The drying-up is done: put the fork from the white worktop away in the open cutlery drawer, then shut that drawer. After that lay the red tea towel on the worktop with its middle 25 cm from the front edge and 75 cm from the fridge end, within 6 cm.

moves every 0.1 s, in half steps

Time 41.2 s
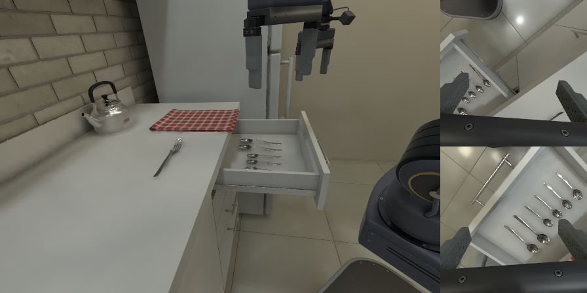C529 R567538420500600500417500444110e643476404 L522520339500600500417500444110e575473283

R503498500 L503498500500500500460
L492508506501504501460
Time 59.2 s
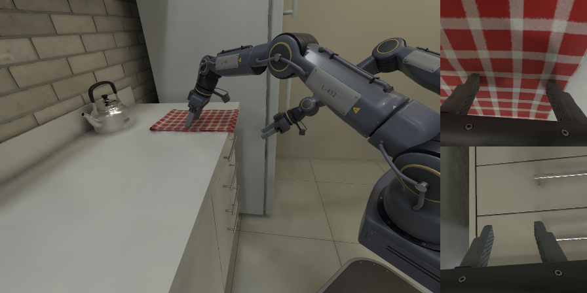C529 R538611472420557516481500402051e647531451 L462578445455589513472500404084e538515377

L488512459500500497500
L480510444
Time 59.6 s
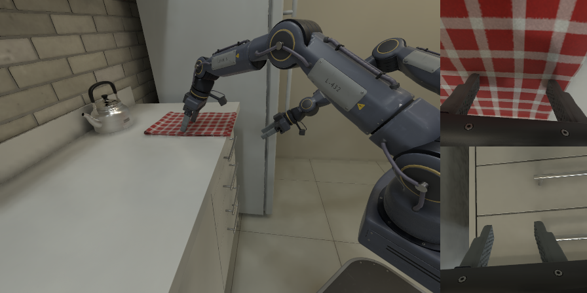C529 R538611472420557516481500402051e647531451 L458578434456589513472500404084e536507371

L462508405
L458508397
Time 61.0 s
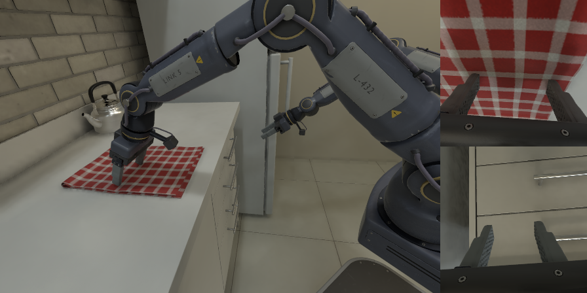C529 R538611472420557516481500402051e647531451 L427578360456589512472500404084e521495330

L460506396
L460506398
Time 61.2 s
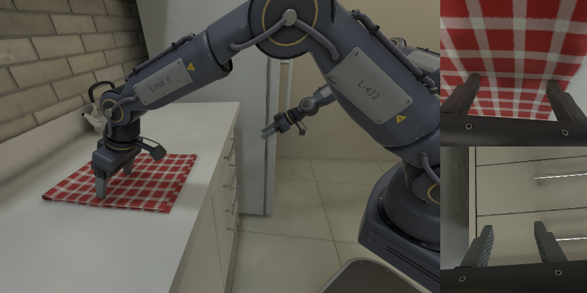C529 R538611472420557516481500402051e647531451 L423578350456589512472500404084e519496324

L462506403
L466508410
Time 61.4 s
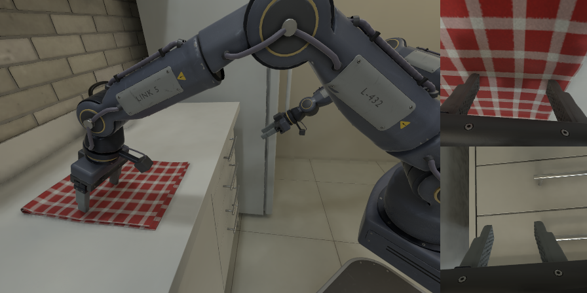C529 R538611472420557516481500402051e647531451 L418578339456589512472500404084e517498319

L472508423
L479508440
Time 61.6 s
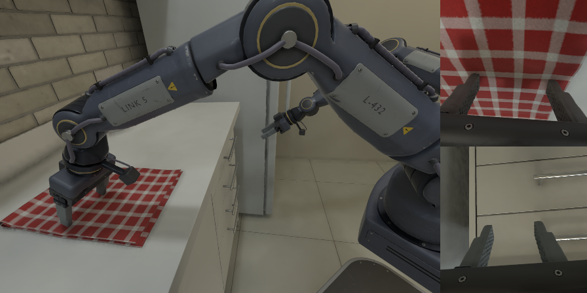C529 R538611472420557516481500402051e647531451 L415578331456589512472500404084e515501316

L485508454
L490508466
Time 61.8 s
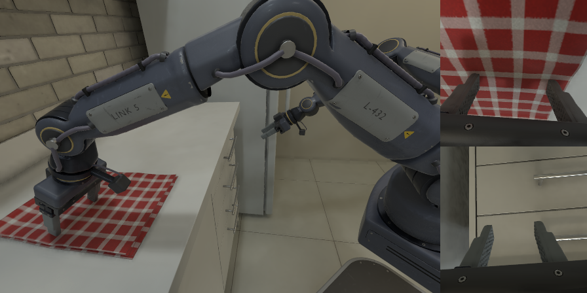C529 R538611472420557516481500402051e647531451 L413578326456589512472500404084e514502314

hold
L501508493
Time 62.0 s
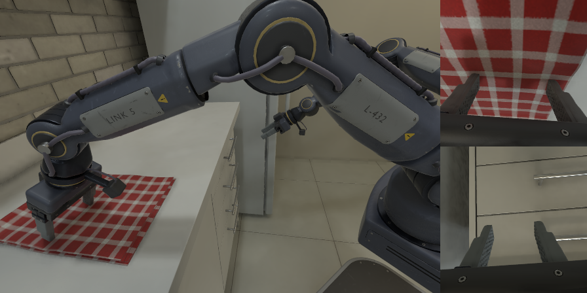C529 R538611472420557516481500402051e647531451 L412578325456589512472500404084e513503313

hold
hold
L503482497
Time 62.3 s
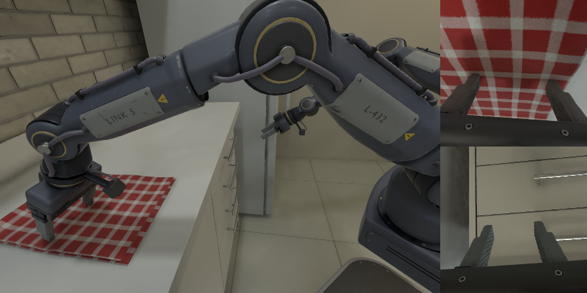C529 R538611472420557516481500402051e647531451 L412578324455589512472499404084e513503313

L507464495
L521442495
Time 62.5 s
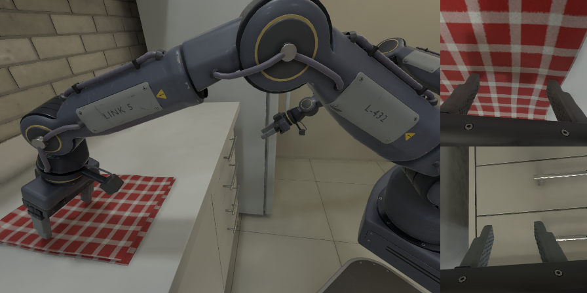C529 R537611472420557516481501402051e647531451 L412575324456589512473500404084e514502312

L539430493
R503498500 L559430489
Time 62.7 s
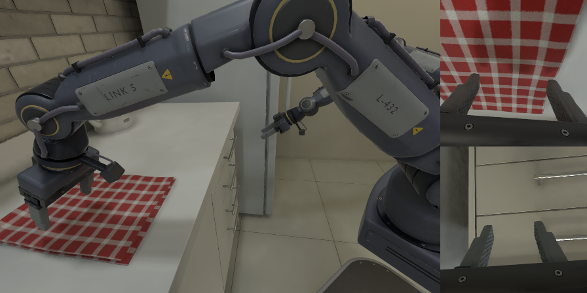C529 R537611472420557516481500402051e647531451 L416567323456589512473500404084e518496312

L573438485
L579442485
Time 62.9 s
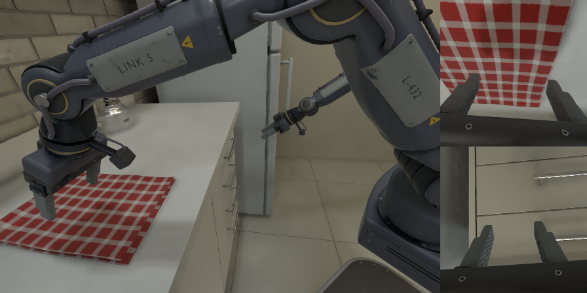C529 R537611472420557516481500402051e647531451 L424560322456589512472500404084e526489310

L573448485
L562456489
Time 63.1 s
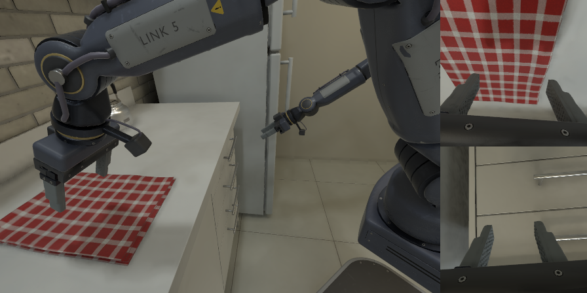C529 R537611472420557516481500402051e647531451 L432555320456589512473500404084e533483307

L548466489
L527480495
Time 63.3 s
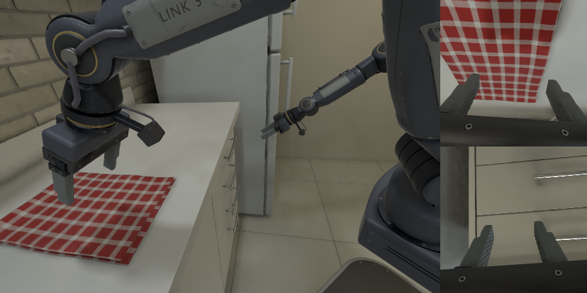C529 R537611472420557516481500402051e647531451 L437551319456589512473500404084e539479306

hold
hold
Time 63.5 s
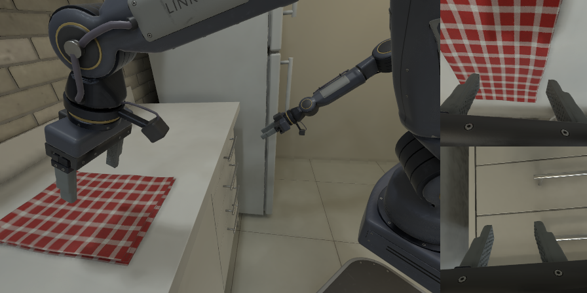C529 R537611472420557516481500402051e647531451 L438550319456589512473500404084e540479306

hold
hold
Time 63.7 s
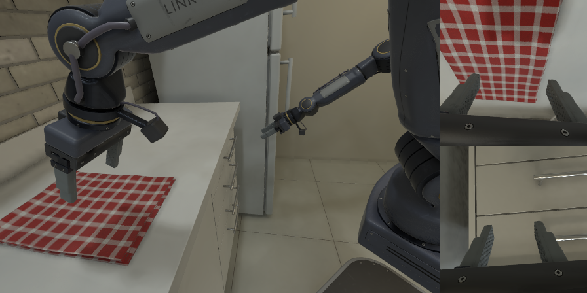C529 R537611472420557516481500402051e647531451 L438550319456589512473500404084e539479306

hold
hold
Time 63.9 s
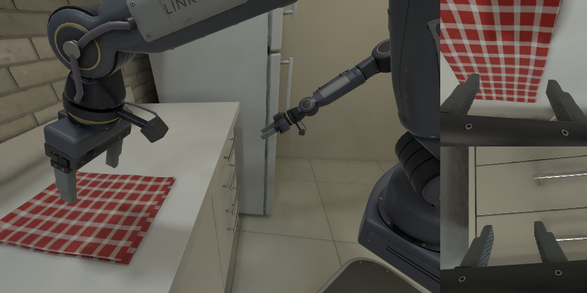C529 R537611472420557516481500402051e647531451 L438550319456589512473500404084e539479306

hold
hold
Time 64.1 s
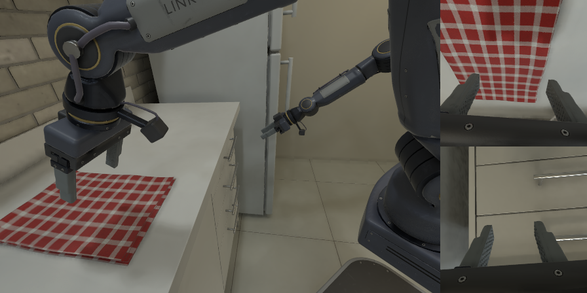C529 R537611472420557516481500402051e647531451 L438550319456589512473500404084e539479306

hold
hold
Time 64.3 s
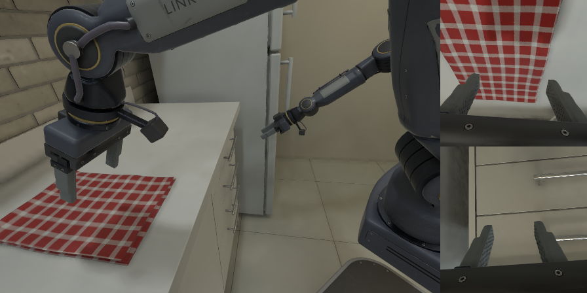C529 R537611472420557516481501402051e647531451 L438550319456589512473500404084e539479306

done
